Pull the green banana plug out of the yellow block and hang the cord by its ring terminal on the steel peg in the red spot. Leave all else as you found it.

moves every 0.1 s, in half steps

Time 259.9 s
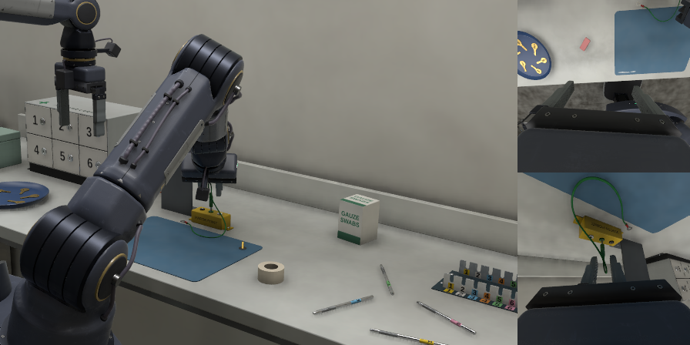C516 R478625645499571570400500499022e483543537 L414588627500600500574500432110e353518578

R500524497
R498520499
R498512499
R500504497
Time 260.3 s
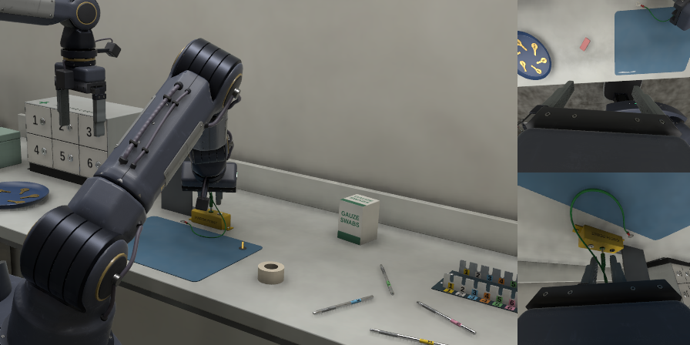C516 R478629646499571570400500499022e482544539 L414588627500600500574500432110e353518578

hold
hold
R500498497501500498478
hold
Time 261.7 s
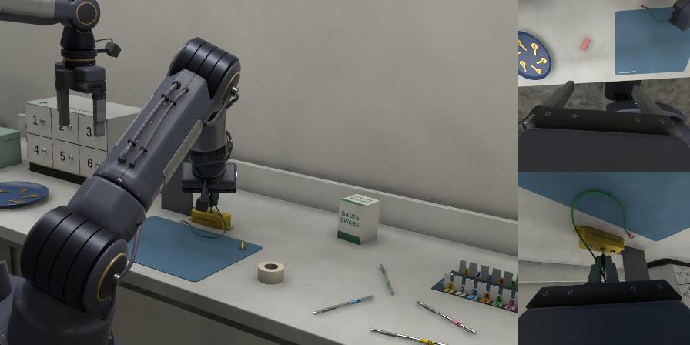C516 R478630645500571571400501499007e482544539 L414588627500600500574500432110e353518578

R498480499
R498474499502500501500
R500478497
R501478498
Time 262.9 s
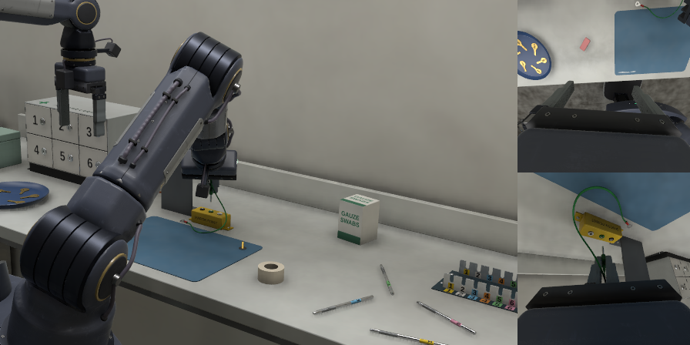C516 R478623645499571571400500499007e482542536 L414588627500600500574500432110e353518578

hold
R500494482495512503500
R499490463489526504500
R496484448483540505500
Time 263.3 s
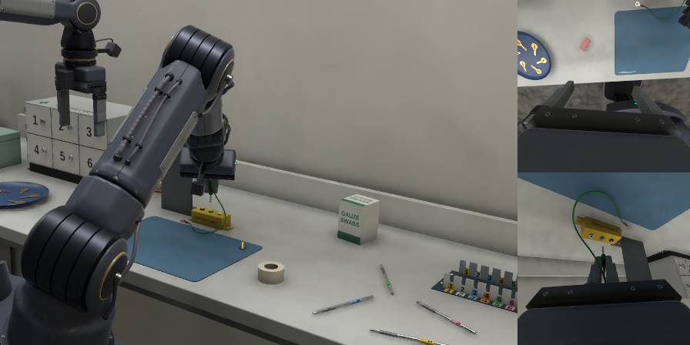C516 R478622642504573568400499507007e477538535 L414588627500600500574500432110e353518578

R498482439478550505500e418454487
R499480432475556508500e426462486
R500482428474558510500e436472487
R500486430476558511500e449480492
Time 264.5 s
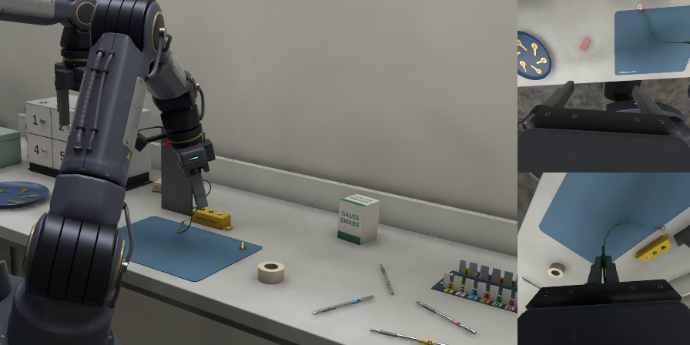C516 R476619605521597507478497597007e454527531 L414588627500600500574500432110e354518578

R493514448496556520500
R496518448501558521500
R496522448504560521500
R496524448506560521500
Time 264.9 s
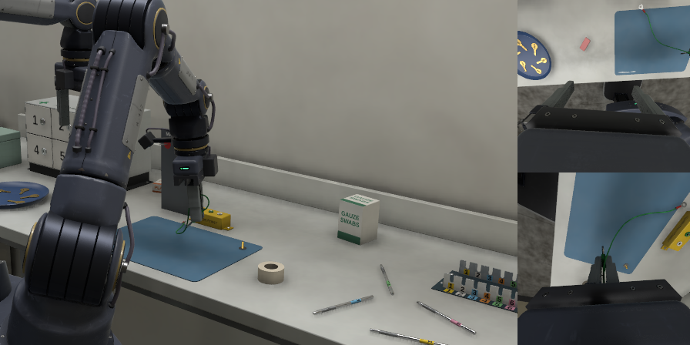C516 R475623594508600501521497598007e456525527 L414588627500600500574500432110e354518578

R495524449506558521500
R496524451508554519500
R497526453506550518500
R497528453506544515500
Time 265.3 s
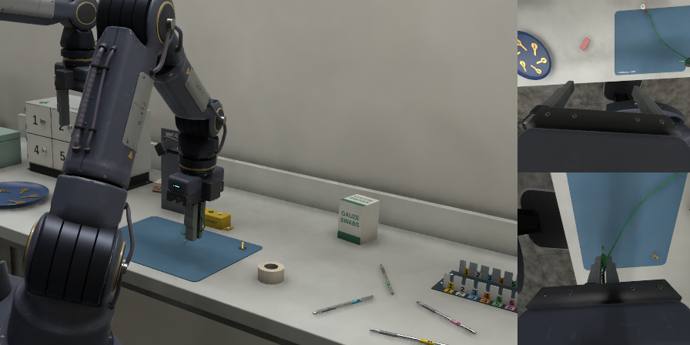C516 R474629584495600506558499581007e459523521 L414588627500600500574500432110e354518578

R497528456507538511500
R496530458507532508500
R496528461506526505500
R498524468505522504500
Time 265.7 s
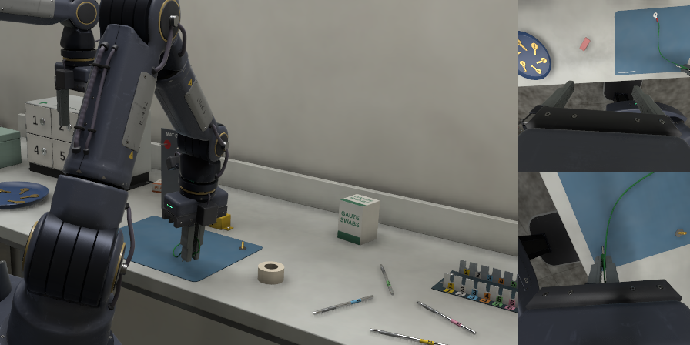C516 R474635576490599512577500564007e461521517 L414588627500600500574500432110e354518578

R499516476503516503500
R500510484502508501500
hold
hold
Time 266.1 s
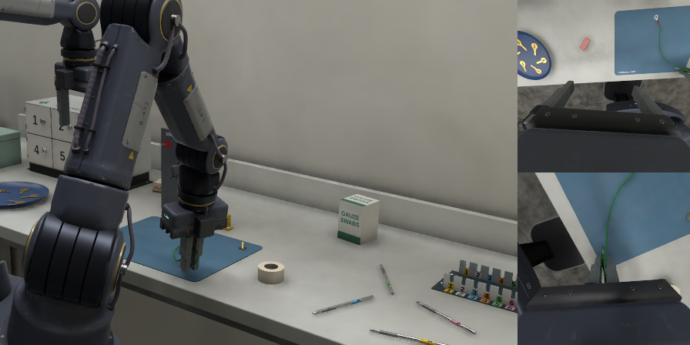C516 R474638573490598514581500558007e462521516 L414588627500600500574500432110e354518578

hold
hold
R498498499500500500519
hold
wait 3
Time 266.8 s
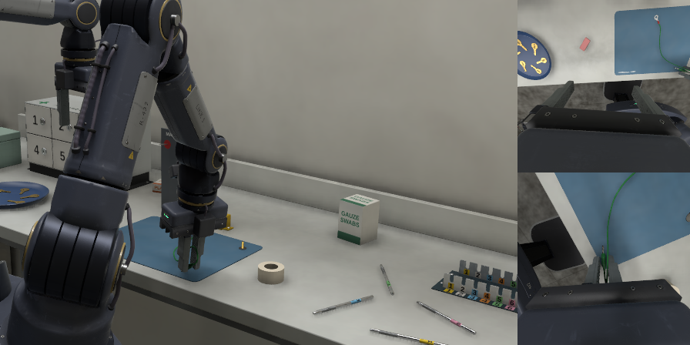C516 R473638573490598514581500558021e462521516 L414588627500600500574500432110e354518578

hold
hold
hold
hold
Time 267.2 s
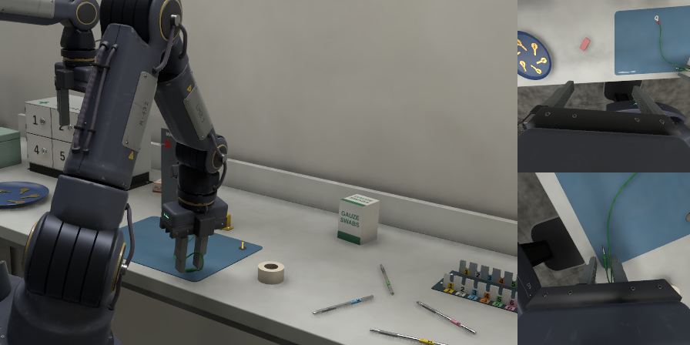C516 R473638573490598514581500558026e462521516 L414588627500600500574500432110e354518578

hold
hold
hold
hold
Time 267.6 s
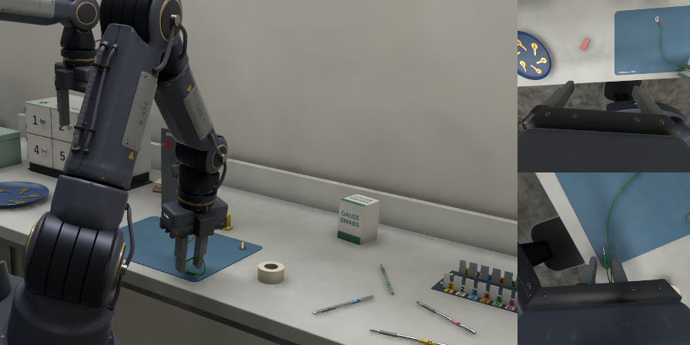C516 R473638573490598514581500558026e462521516 L414588627500600500574500432110e354518578

hold
hold
hold
hold
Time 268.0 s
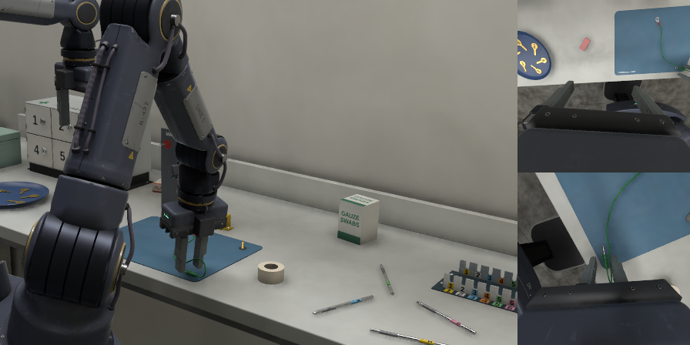C516 R473638573490598514581500558026e462521516 L414588627500600500574500432110e354518578

hold
R500482497502504501500 L486498511
R500462500503506503500 L469498526
R498444506507508503500 L452498541
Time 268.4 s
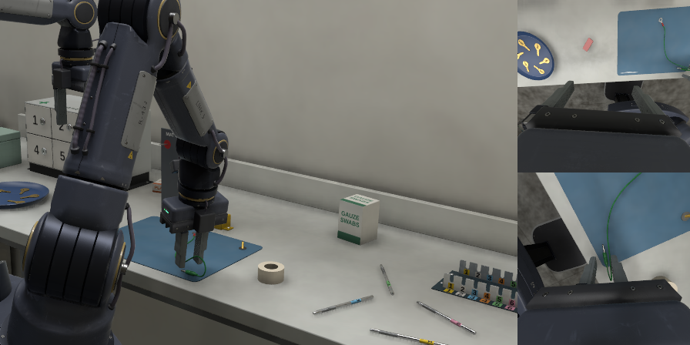C516 R473635573490598515582500557026e461519513 L412588629500600500574500432110e353518578

R497436516509512505492 L441500550
R497444536511518506500 L437500555
R495460557514522509500 L436498556
R494478577516524508500 L437498555
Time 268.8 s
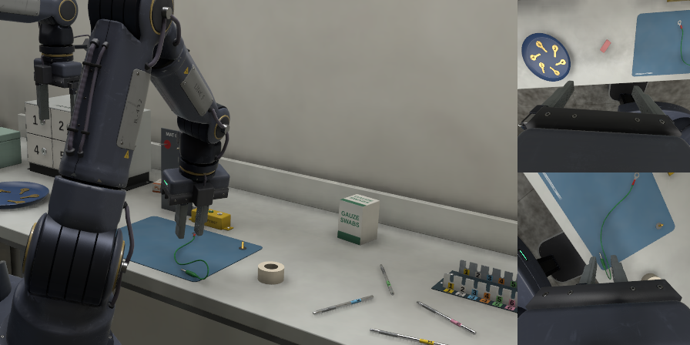C516 R473623580488596525589500546022e460518508 L398588641500600500574500432110e353518578

R494488596519526508500 L439498553
R492496602519528508500 L449498544
R495502601518528507500 L461498533
R495508599515528504500 L479498516
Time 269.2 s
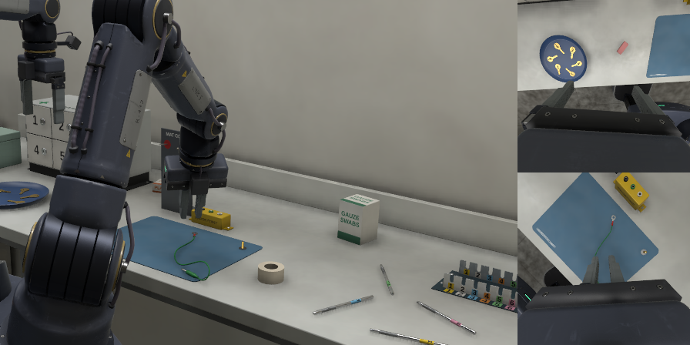C516 R471622602489591539596500527018e458521519 L387588652500600500574500432110e354519581

R494512596513528503500
R497520583510526500500
R499528568506524499500
R499536546503520500500
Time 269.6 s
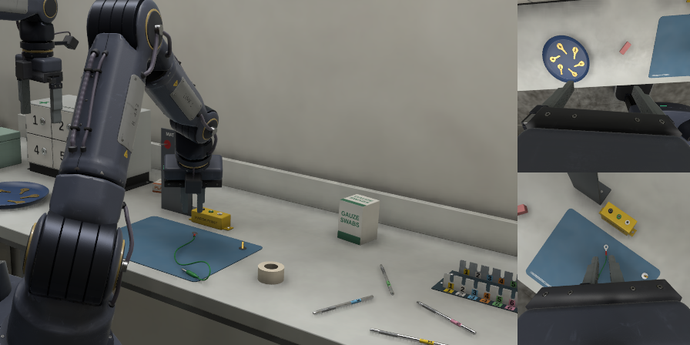C516 R471626620496589546600500508018e453528533 L386588652500600500574500432110e354519581

R501542524503516500500
R502540507503510500500
R501532498501508498500
R500516497
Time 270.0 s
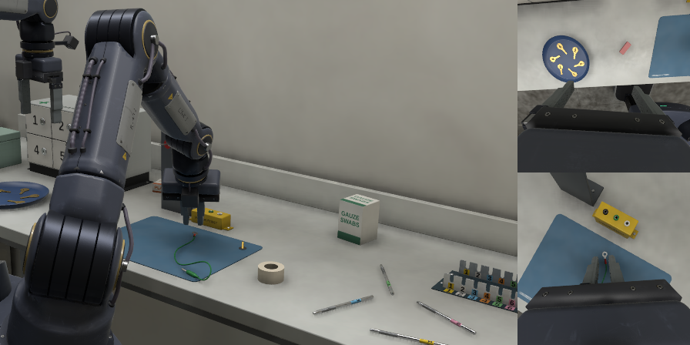C516 R471635624501588547600500499018e451533539 L386588652500600500574500432110e354519581

hold
R500498497
hold
hold
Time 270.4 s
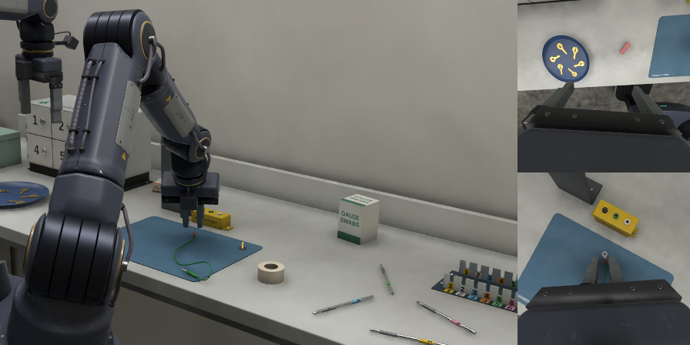C516 R471635624501588547600500498018e450533540 L386588652500600500574500432110e354519581

hold
L501498496
L499496494
L499496494
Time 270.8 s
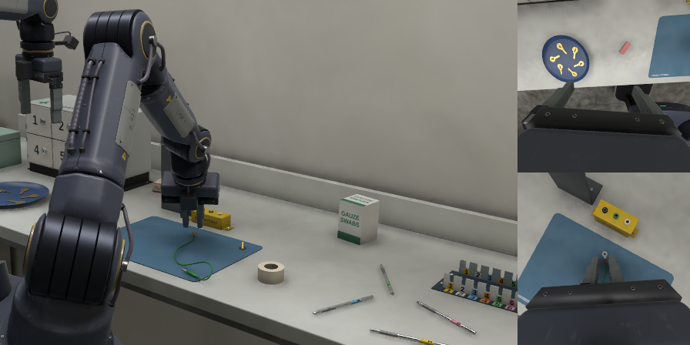C516 R471635624501588547600500499018e450533539 L386588652500600500574500432110e354519581

hold
hold
hold
hold
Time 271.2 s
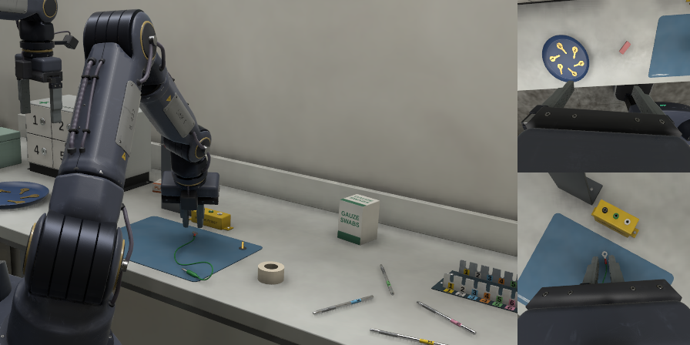C516 R471635624501588547600500499018e450533539 L386588652500600500574500432110e354519581

hold
hold
hold
hold
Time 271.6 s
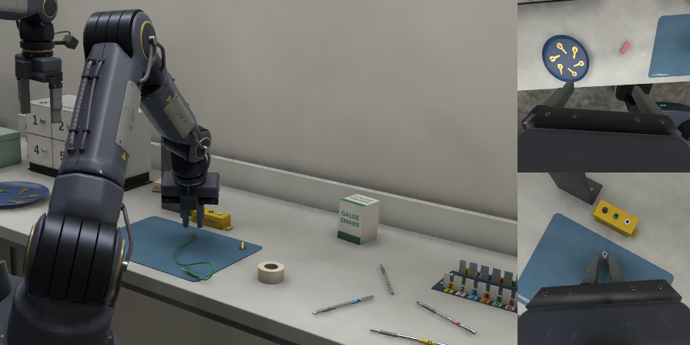C516 R471635624501588547600500499018e450533539 L386588652500600500574500432110e354519581

hold
hold
hold
hold
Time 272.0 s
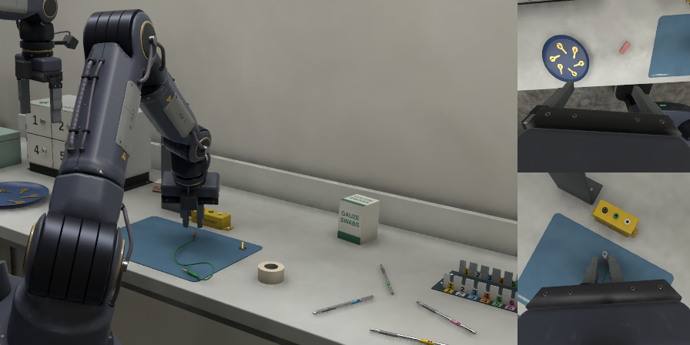C516 R471635624501588547600500499018e450533539 L386588652500600500574500432110e354519581

hold
hold
hold
hold
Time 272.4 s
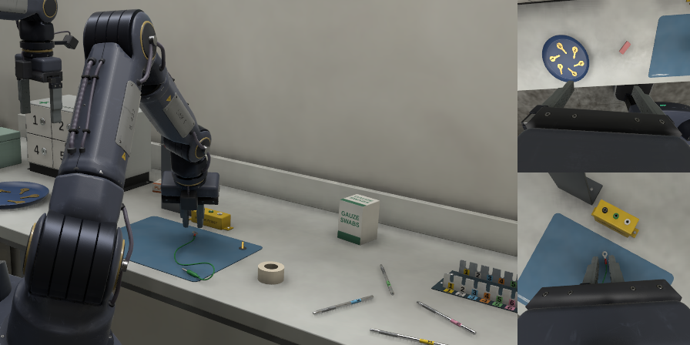C516 R471635624501588547600500499018e450533539 L386588652500600500574500432110e354519581

hold
hold
hold
hold
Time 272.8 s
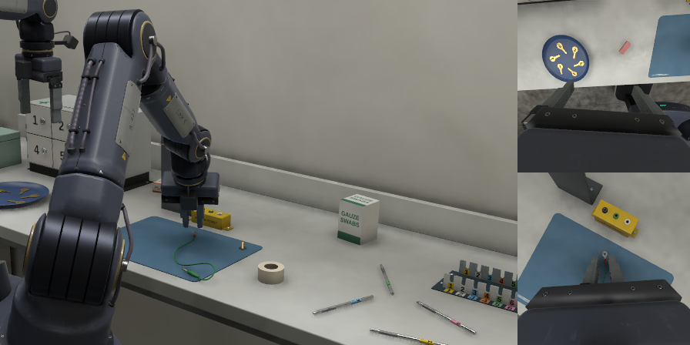C516 R471635624501588547600500499018e450533539 L386588652500600500574500432110e354519581

hold
hold
hold
hold
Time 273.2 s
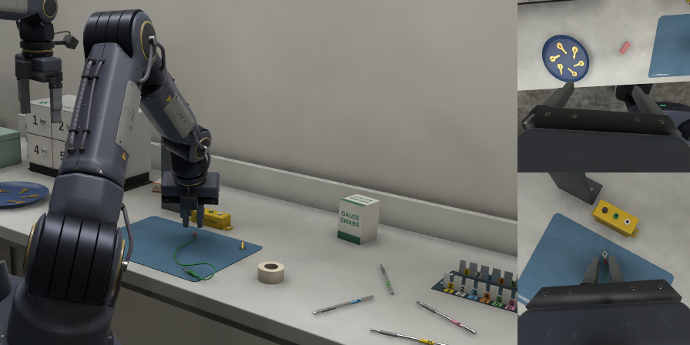C516 R471635624501588547600500499018e450533539 L386588652500600500574500432110e354519581

hold
hold
hold
hold
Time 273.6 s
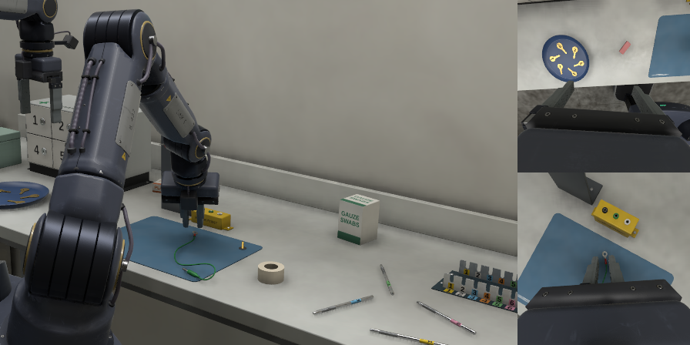C516 R471635624501588547600500499018e450533539 L386588652500600500574500432110e354519581

hold
hold
hold
hold
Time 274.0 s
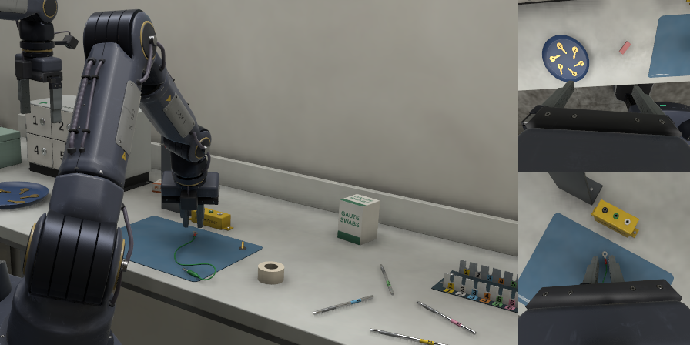C516 R471635624501588547600500499018e450533539 L386588652500600500574500432110e354519581

R500502497
R503506497500498500500
R503510497500496500500
R504510498502496501500
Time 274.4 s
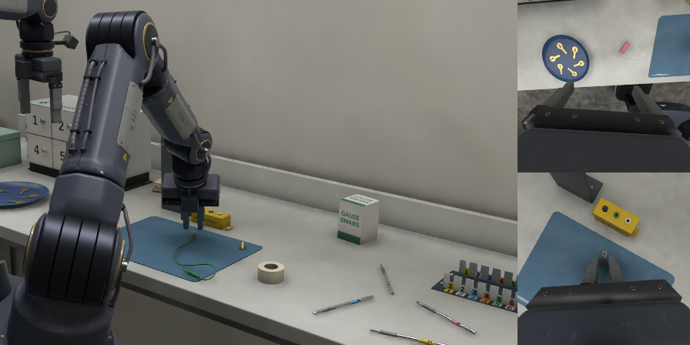C516 R471637624500588547600500500018e451534540 L386588652500600500574500432110e354519581

R503510497502496501500
R503508497
R503508497500498500500
R501508498
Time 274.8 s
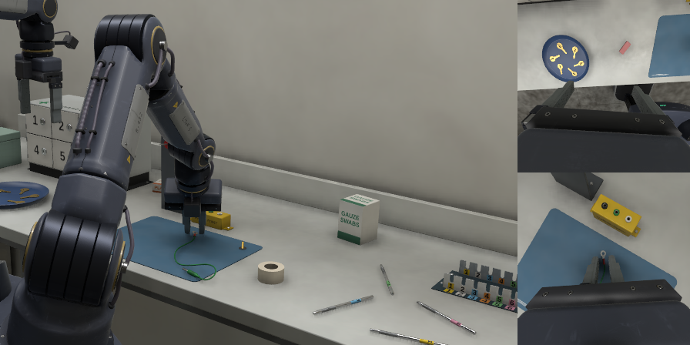C516 R472639624499588547600500502018e454534541 L386588652500600500574500432110e354519581

R500508497
R500506497
R500506497
R500506497
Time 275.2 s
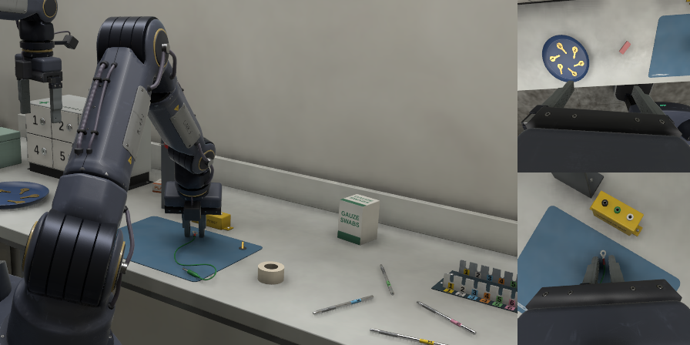C516 R472641624499588547600500502018e455535541 L386588652500600500574500432110e354519581

R500508497
R500498497
hold
hold
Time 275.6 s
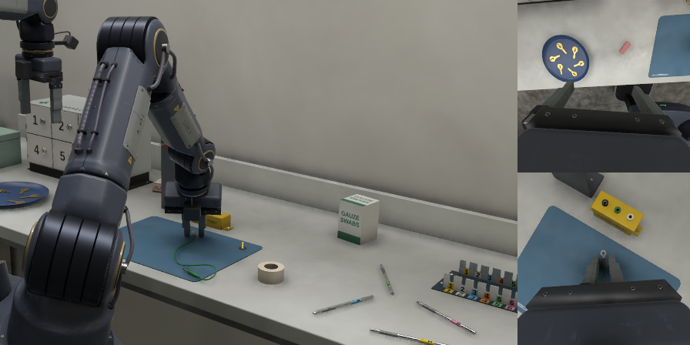C516 R471641624499588547600500502018e455535541 L386588652500600500574500432110e354519581

hold
hold
hold
R501498498500500500482
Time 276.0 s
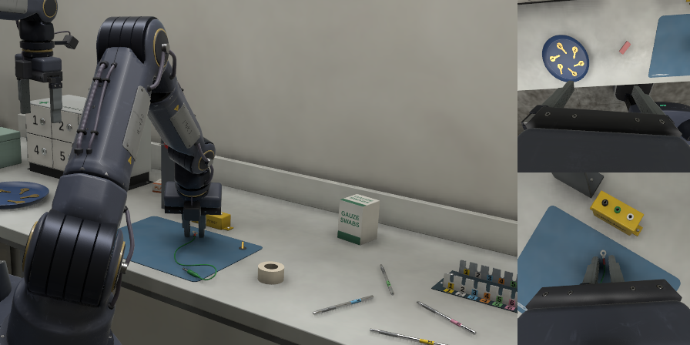C516 R471641624499588547600500502018e455535541 L386588652500600500574500432110e354519581

hold
hold
hold
hold
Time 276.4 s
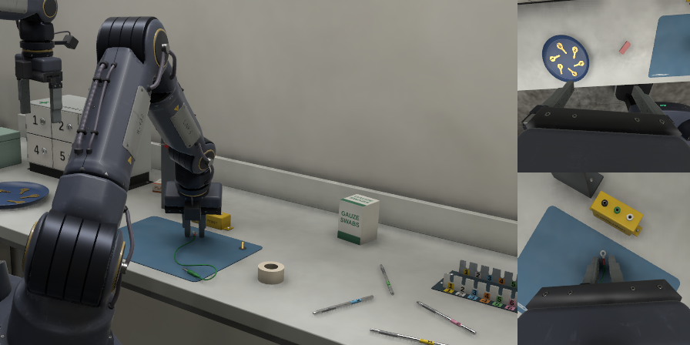C516 R472640624499588547600500502018e455535541 L386588652500600500574500432110e354519581

hold
hold
hold
hold
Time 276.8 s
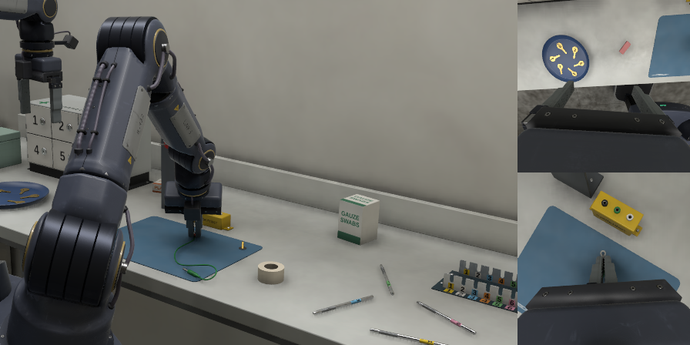C516 R472640624499588547600500502003e455535541 L386588652500600500574500432110e354519581

hold
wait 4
R498486499
R497470500503502500500
R493450505508506496500
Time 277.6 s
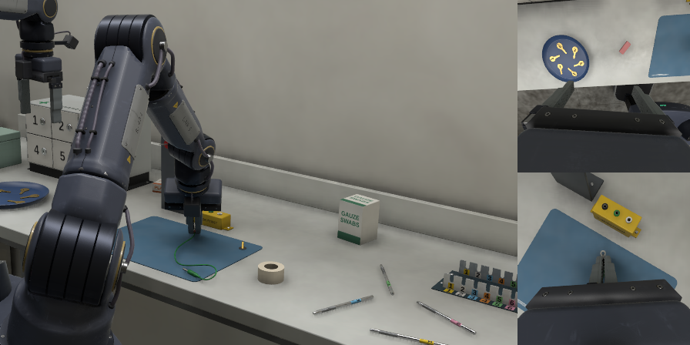C516 R471638624499588548600500502003e453534540 L386588652500600500574500432110e354519581

R490438510515508494500
R481428518524514489500
R471432526531520487500
R459438534539524483500
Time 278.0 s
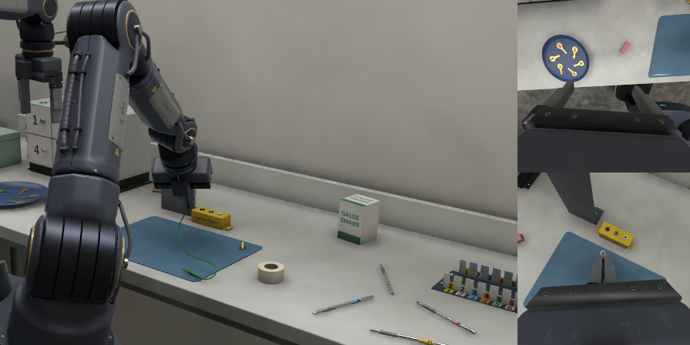C516 R467624628510579561599494491003e443529534 L386588652500600500574500432110e354519581

R454446535545526483500
R451450535548528482500e384520496
R454454532546528481500e385534502
R452458531548530479500e378552507
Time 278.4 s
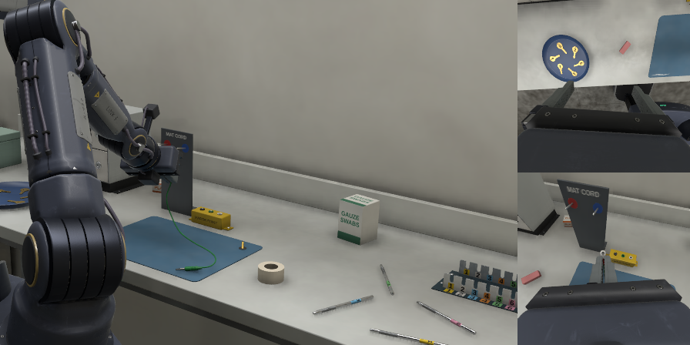C516 R457613636533553579594488469003e420532533 L386588652500600500574500432110e354519581

R452464531546528481500e376572510
R449468531549528481500e382590512
R450472529549528481500e404594517
R457476527545528483500e431592524
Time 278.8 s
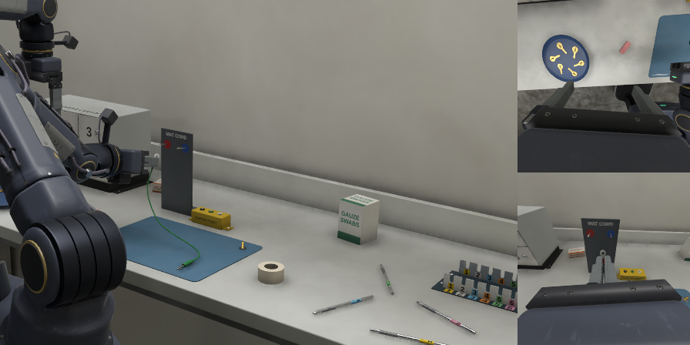C516 R447607643554518582584490446003e397548535 L386588652500600500574500432110e354519581

R463480527541526484500
R480488528534520487500
R496492530527516489500
R510498526518510494500
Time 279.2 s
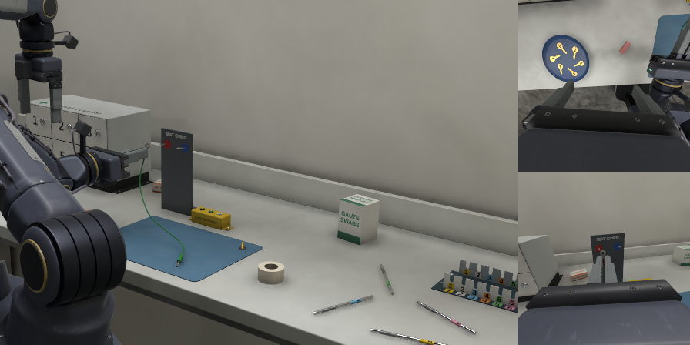C516 R442604650568492573573498432003e391565543 L386588652500600500574500432110e354519581

R512500520510504498500
R508498509504502498500
R504498501
hold
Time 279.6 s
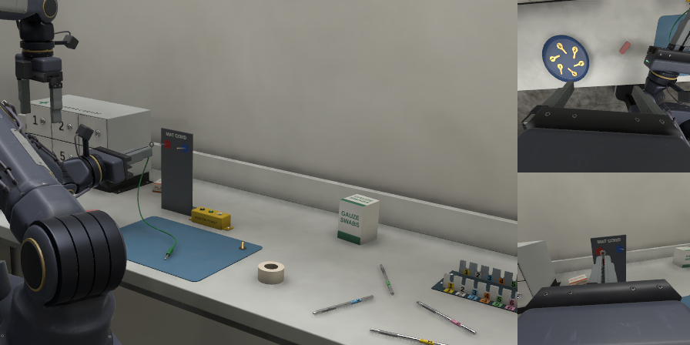C516 R444604653569488571572500430003e393569546 L386588652500600500574500432110e354519581

hold
R500498497
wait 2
R501498498
R503500503
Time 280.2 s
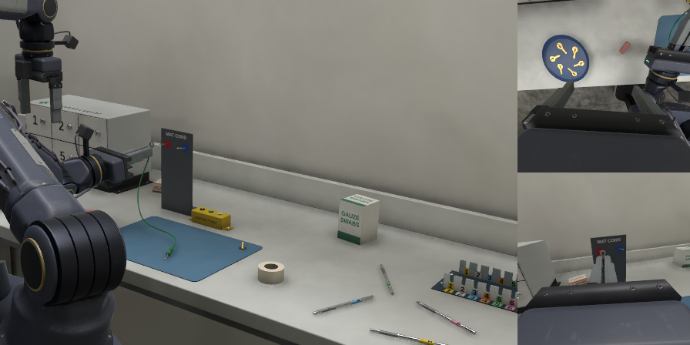C516 R444604653569488571572500430003e393568546 L386588652500600500574500432110e354519581

R505500504
R505500504
R505500507
R505500507
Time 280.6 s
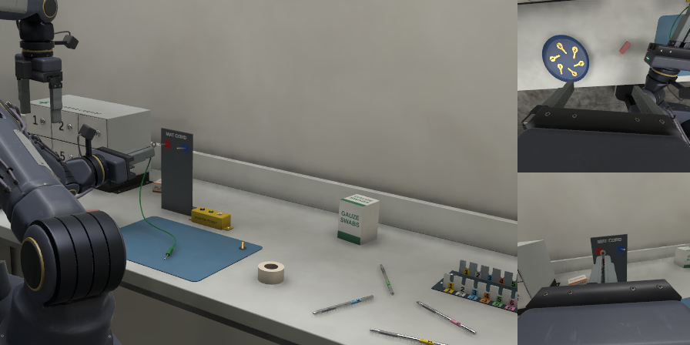C516 R445604655569488571572500430003e394569547 L386588652500600500574500432110e354519581

R505500507
R505500507
R505500507
R506500505
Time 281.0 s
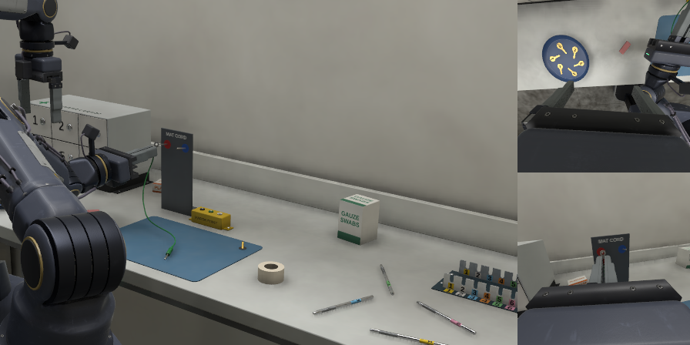C516 R446605657569488571572500430003e396570549 L386588652500600500574500432110e354519581

R506500505
R508500506
R507500508
R505500507
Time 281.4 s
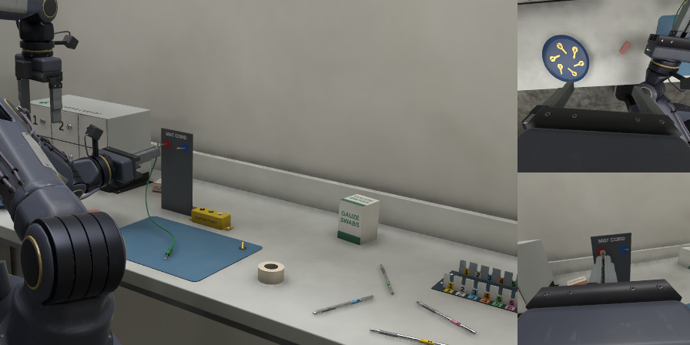C516 R448605659569488571572499430003e397571551 L386588652500600500574500432110e354519581

R506500505
R506498505
R506498505
R506500505
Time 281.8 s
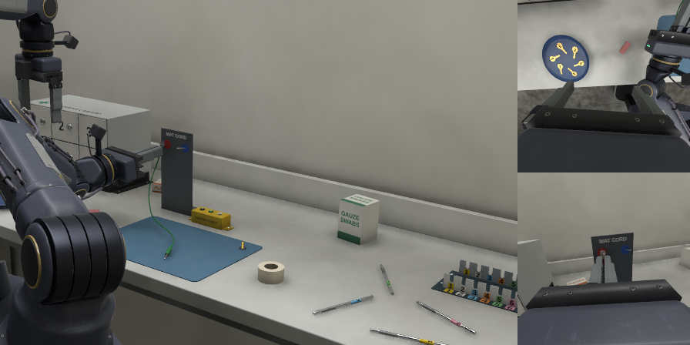C516 R449606660569488571572500430003e399572552 L386588652500600500574500432110e354519581

R506502505
R505500507
hold
hold
